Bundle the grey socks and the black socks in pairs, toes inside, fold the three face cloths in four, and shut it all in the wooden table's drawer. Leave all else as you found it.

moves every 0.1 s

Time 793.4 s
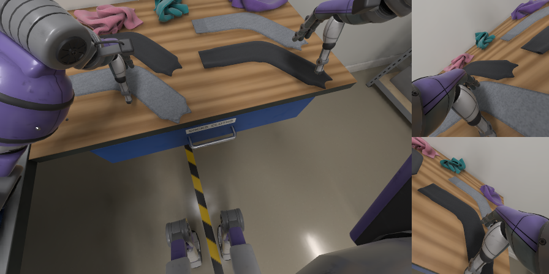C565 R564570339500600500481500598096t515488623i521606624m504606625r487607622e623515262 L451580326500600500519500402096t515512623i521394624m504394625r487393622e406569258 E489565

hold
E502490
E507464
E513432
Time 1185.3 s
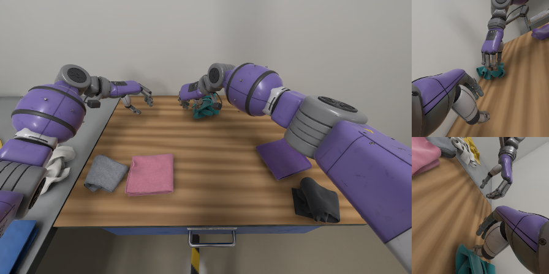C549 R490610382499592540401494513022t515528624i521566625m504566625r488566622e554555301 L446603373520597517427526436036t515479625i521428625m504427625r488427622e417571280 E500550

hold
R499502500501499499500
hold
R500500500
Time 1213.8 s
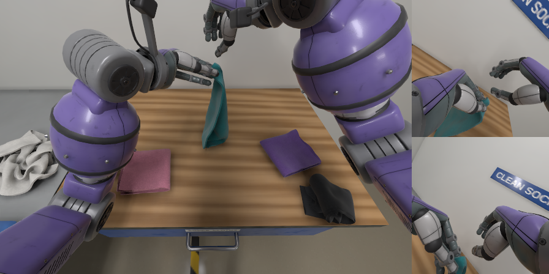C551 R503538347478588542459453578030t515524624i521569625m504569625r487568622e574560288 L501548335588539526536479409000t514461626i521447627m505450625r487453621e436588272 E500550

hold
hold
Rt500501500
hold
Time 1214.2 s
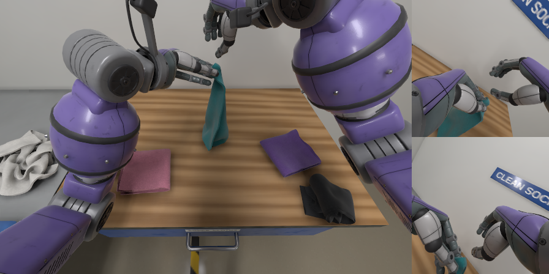C551 R503538347478588542459453578030t515524625i521569626m504570625r488570622e574560288 L501548335588539526536479409000t514461626i521447627m505450625r487453621e436588272 E500550

hold
hold
hold
hold
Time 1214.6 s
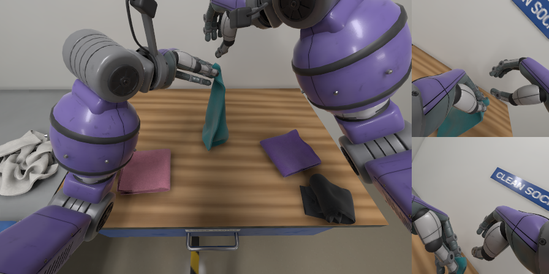C551 R503538347478588542459453578030t515524624i521569626m504570625r488570622e574560288 L501548335588539526536479409000t514461626i521447627m505450625r487453621e436588272 E500550

hold
hold
hold
hold
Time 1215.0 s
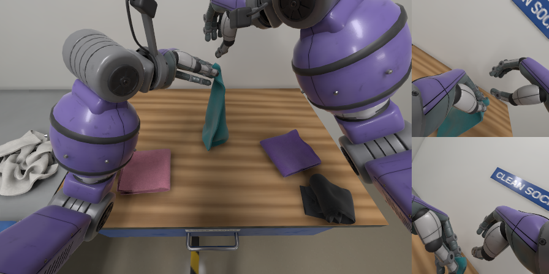C551 R503538347478588542459453578030t515524624i521569626m504570625r488570622e574560288 L501548335588539526536479409000t514461626i521447627m505450625r487453621e436588272 E500550

hold
R501499499
R503496496
R506492493 L500499500500501501500
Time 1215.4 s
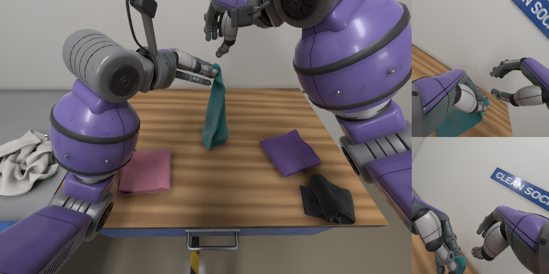C551 R504538346478588542460453578030t515524624i521569626m504570625r488570622e574559288 L501548335588539526536479409000t514461626i521447627m505450625r487453621e436588272 E500550

R512488490 L499498501501501502500
R518487488 L498497501502501503500
R524488489 L498495501502502503500
R526492490 L498493502503503505500
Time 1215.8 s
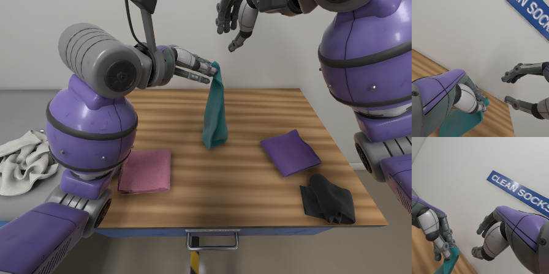C551 R511532342478588542460452578030t515524624i521569626m504570625r488570622e579557286 L500547336587542525535482408000t514461626i521447627m505450625r487453621e435586274 E500550

R525498491500498500500 L497491503505505508500
R525502493501496501500e525504483 L497490503507506510500
R523505494502495501500 L497489503507506511500
R523507494501496501500 L497488504507507511500
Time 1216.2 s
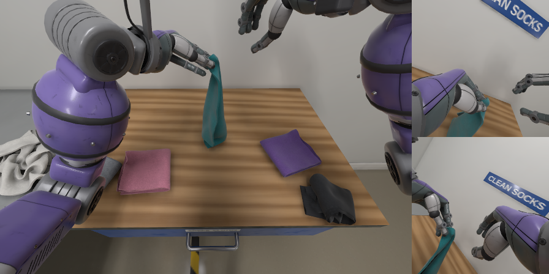C551 R522532338475587543456451575030t515524624i521569626m504570625r488570622e589559279 L499543337582552523529495404000t514461626i521447627m505450625r487453621e431580278 E500550

R522508495501496501500 L496488504507507511500
R522510495501496501500 L496488504507507511500
R521512495501496501500 L497488504507506511500
R521513496501496501500 L497487504507506511500
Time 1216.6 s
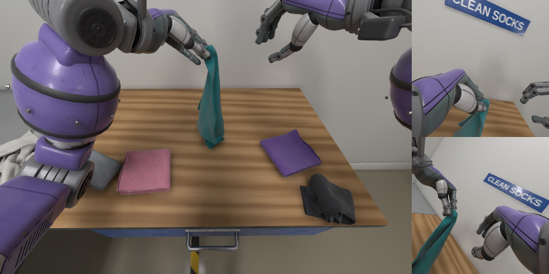C551 R531536336471586543453449572030t515524624i521569626m504570625r488570622e597563269 L497538339575563521519510402000t514461626i521447627m505450625r487453621e428573283 E500550

R519513496501496500500 L498487504507507511500
R517513496501496500500 L498489504507507511500
R516514496501496501500 L498490503507506511500
R515515496501497501500 L499490503508506511500
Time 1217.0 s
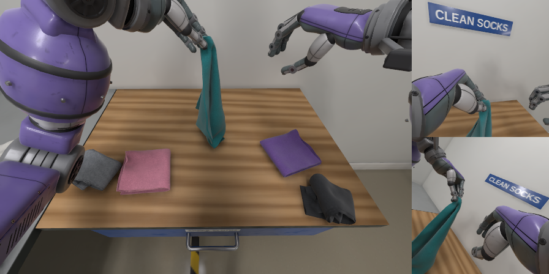C551 R539542334468585542449447567030t515524624i521569626m504570625r488570622e603567259 L496533340565573521506522403000t514461626i521447626m505450625r487453621e425565286 E500550

R515518495 L500490503508507511500
R513520495500498500500 L500490504507507511500
R512522496500498500500 L500491504507506511500
R512524496500498500500 L500491503507506511500
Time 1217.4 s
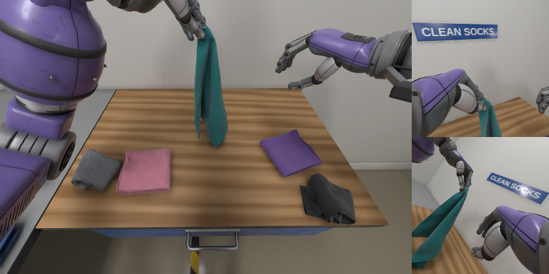C551 R545551332466584542447446565030t515524624i521569626m504570625r488570622e606571249 L495529342554581524491533406000t514461626i521447626m505450625r487453621e424559289 E500550

R511526496500498500500 L500491503507506511500
R510528496500498500500 L500491503507507511500
R509527496 L501492503506506510500
R507524497500499500500 L501494502506505509500
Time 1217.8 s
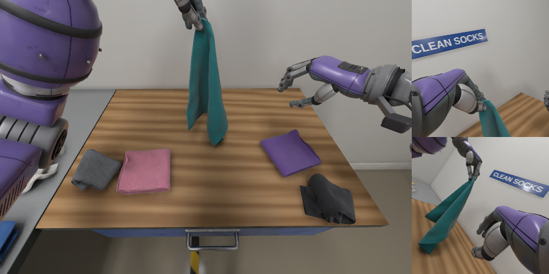C551 R549563330465584541446446564030t515524624i521569626m504570625r488570622e606575240 L495526344543586527477540411000t514461625i521447626m505450625r487453621e423552291 E500550

R505518498 L501495501504504506500
R503513499500499500500e495508493 L500497502503503504500
R501506499e496505497
R500502499500500500500 L499500500500500501500
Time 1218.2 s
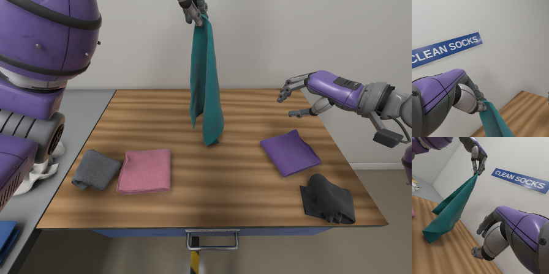C551 R550568329464584541445445563030t515524624i521569626m504570625r488570622e605579236 L495525344538587530470542415000t514461625i521447626m505450625r487453621e423550292 E500550

R500500500
hold
hold
hold
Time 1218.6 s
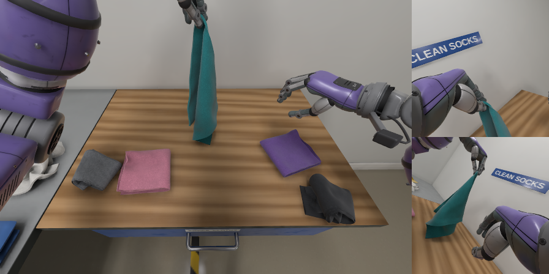C551 R551569329464584541445445563030t515524624i521569626m504570625r488570622e605579236 L495525344538588530470542414000t514461625i521447626m505450625r487453621e423550292 E500550

hold
hold
hold
hold
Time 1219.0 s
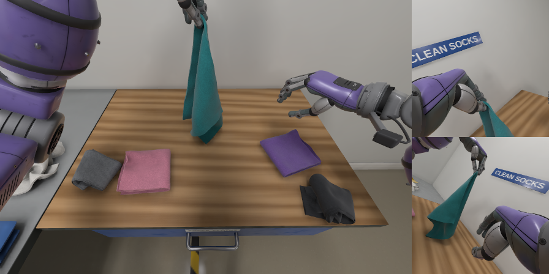C551 R551569329464584541445445563030t515524624i521569626m504570625r488570622e605579236 L495525344538588530470542414000t514461625i521447626m505450625r487453621e423550292 E500550

hold
hold
hold
hold
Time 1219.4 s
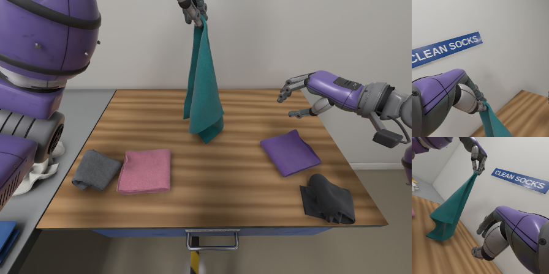C551 R551569329464584541445445563030t515524624i521569626m504570625r488570622e605579236 L495525344538588530470542414000t514461625i521447626m505450625r487453621e423550292 E500550

hold
hold
hold
hold
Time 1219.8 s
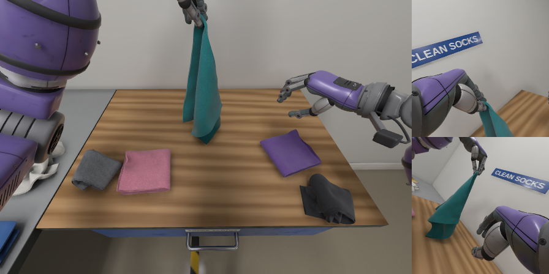C551 R551569329464584541445445563030t515524624i521569626m504570625r488570622e605579236 L495525344538588530470542414000t514461625i521447626m505450625r487453621e423550292 E500550

hold
hold
hold
hold
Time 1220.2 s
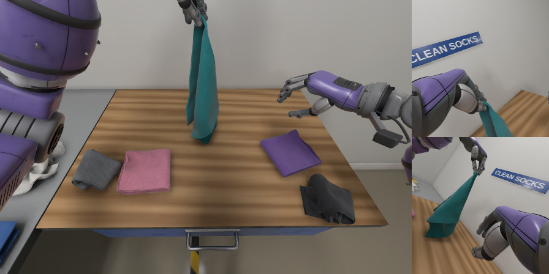C551 R551569329464584541445445563030t515524624i521569626m504570625r488570622e605579236 L495525344538588530470542414000t514461625i521447626m505450625r487453621e423550292 E500550

hold
hold
hold
hold
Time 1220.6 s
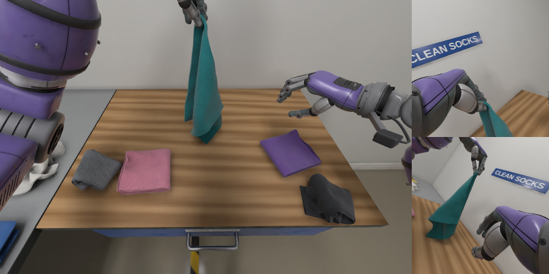C551 R551569329464584541445445563030t515524624i521569626m504570625r488570622e605579236 L495525344538588530470542414000t514461625i521447626m505450625r487453621e423550292 E500550

hold
hold
hold
hold
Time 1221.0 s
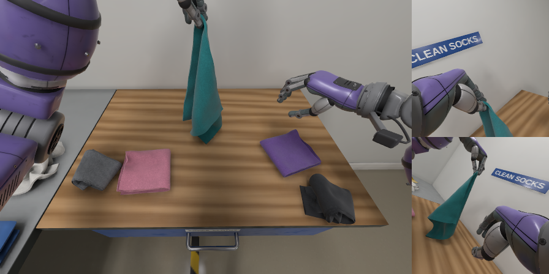C551 R551569329464584541445445563030t515524624i521569626m504570625r488570622e605579236 L495525344538588530470542414000t514461625i521447626m505450625r487453621e423550292 E500550

hold
hold
hold
hold
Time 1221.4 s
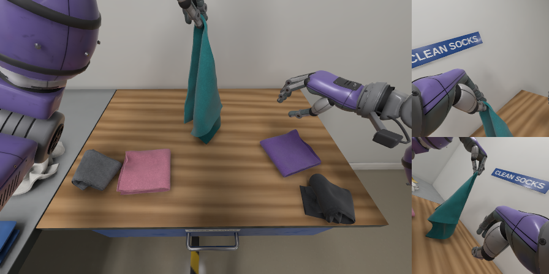C551 R551569329464584541445445563030t515524624i521569626m504570625r488570622e605579236 L495525344538588530470542414000t514461625i521447626m505450625r487453621e423550292 E500550

hold
hold
hold
hold
hold
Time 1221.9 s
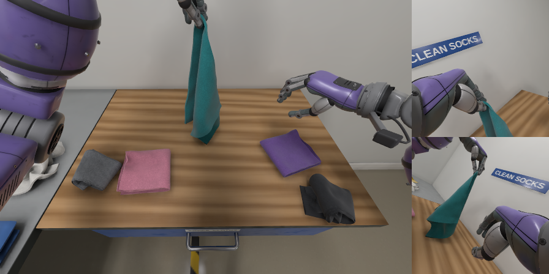C551 R551569329464584541445445563030t515524624i521569626m504570625r488570622e605579236 L495525344538588530470542414000t514461625i521447626m505450625r487453621e423550292 E500550

hold
hold
hold
hold
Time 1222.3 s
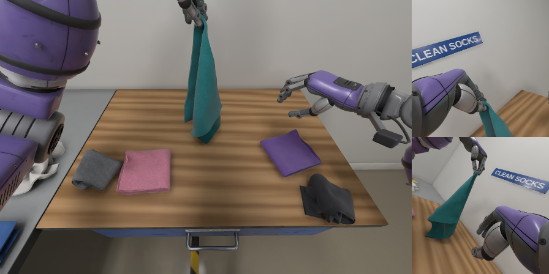C551 R551569329464584541445445563030t515524624i521569626m504570625r488570622e605579236 L495525344538588530470542414000t514461625i521447626m505450625r487453621e423550292 E500550

hold
hold
hold
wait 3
R500500500499500501500t500498500i500502500m500502500r500502500 L500500500500502500500
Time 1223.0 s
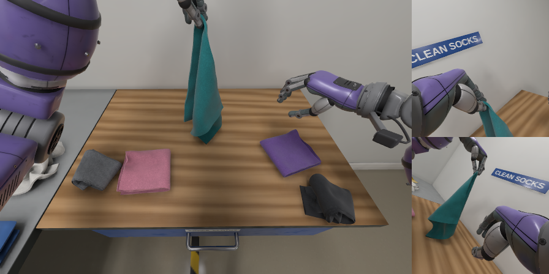C551 R551569329464584541445445563030t515524624i521569626m504570625r488570622e605579236 L495525344538588529470542414000t514461625i521447626m505450625r487453621e423550292 E500550

R499500501498501503500 L500499501500503500500
R498500501497502504500 L499499502500504500500
R498501501495503505500 L498499502500506500500
R498501501494503507500 L498500502500507500500
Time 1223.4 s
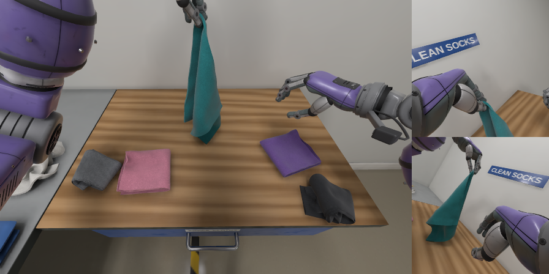C551 R550569330459583537451446568034t515522625i521571626m504572625r488572622e604579237 L494524345540588526463542417000t514461625i521447626m505450625r487453621e422550292 E500550

R498501502495503508500 L498500502500508500500
R498501502494503507500 L499500503500509500500
R498502501494503507500 L499499502500508500500
R497501501494504507500 L498499502500508500500
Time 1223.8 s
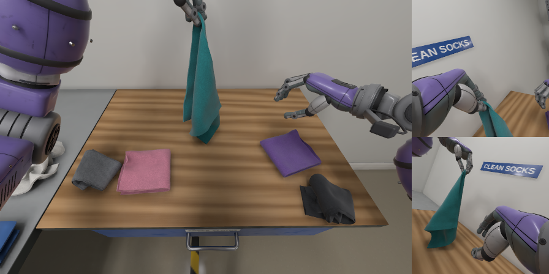C551 R548569330452581532460447575034t515522625i521571626m504572625r488572622e603581237 L494524345543588521453542422000t514461625i521447626m505450625r487453621e421550291 E500550

R497501501494504508500 L498499502500508500500
R497502502494503508500 L498500503500508500500
R497502502494503507500 L499500503500508499500
R497502501494503507500 L499499503500508499500
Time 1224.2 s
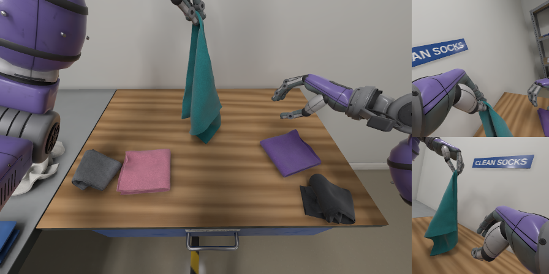C551 R547570331444578527470450581034t515522625i521571626m504572625r488572622e601582238 L493524346546588516444542429000t515460625i521447626m505450625r487453621e421550291 E500550

R496502501494503507500 L499500502500508500500
R496502501494504507500 L499500502500508500500
R496502502494504507500 L498500502500508500500
R496502502495503507500 L498500502500508500500
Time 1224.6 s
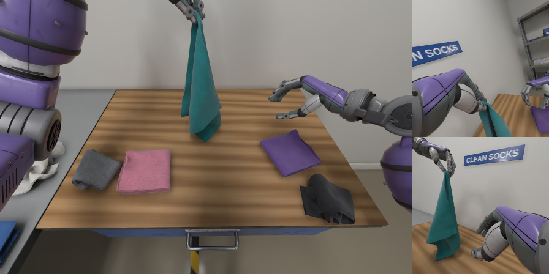C551 R545570331437574524480455587034t515522625i521571626m504572625r488572622e600584238 L493524347547588510436542436000t515460625i521447626m505450625r487453621e422550292 E500550

R496502501495503508500 L499500503500508500500
R497503501494503508500 L499500503500508500500
R497503501494503507500 L499499502500508500500
R495502501494503507500 L499499502500508500500
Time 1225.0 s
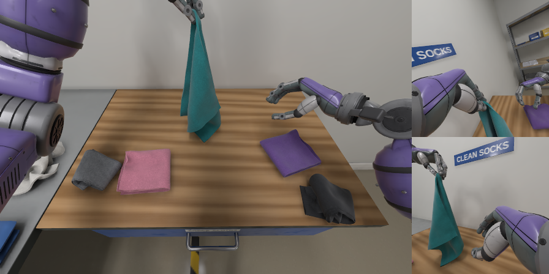C551 R543571331430568520489461592034t515522625i521571626m504572625r488572622e597586238 L492524348548587504428542445000t515460625i521447626m505450625r487453621e424548293 E500550

R495502501494503507500 L499500502500508500500
R495502502494504507500 L499500503500508500500
R495503502494504507500 L499500503500508500500
R495503501494503507500 L500500502500508500500
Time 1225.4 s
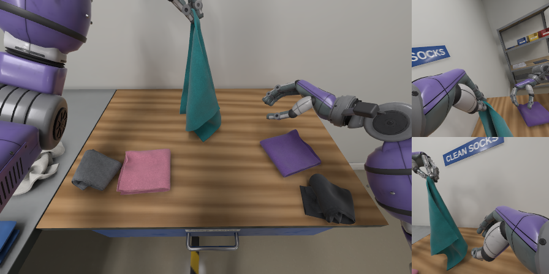C551 R540572332424562518498469595034t515522625i521571626m504572625r488572622e595588238 L492524349548587498422542454000t515460625i521447626m505450625r487453621e426545294 E500550

R495503501494503507500 L500500502500508500500
R495503501495503507500 L499500502500508500500
R494504501495503508500 L499500503500508500500
R494504501494504507500 L500500503500507501500
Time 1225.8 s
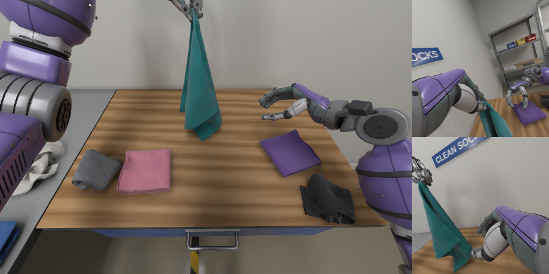C551 R538573333418554517506478597034t515522625i521571626m504572625r488572622e592590238 L492524350548587492417542464000t515460625i521447626m505450625r487453621e429542296 E500550

R494503501494504507500 L500500502500508501500
R493503501494503507500 L499499502501508500500
R493504502494503507500 L499500502500508500500
R493504502494503507500 L500500502500508500500
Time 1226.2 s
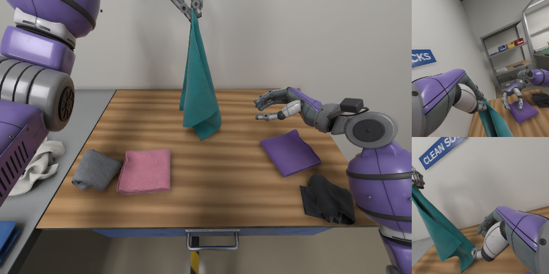C551 R534575333413547517513488598034t515522625i521571626m504572625r488572622e589593238 L492524350546588486413542475000t515460625i521447626m505450625r487453621e433538297 E500550

R494504501494503508500 L500500502500508500500
R494504501495503507500 L500500502500507500500
R494503501495503506500 L500500502500506500500e504485502
R495502500496502505500 L500500501500505500500
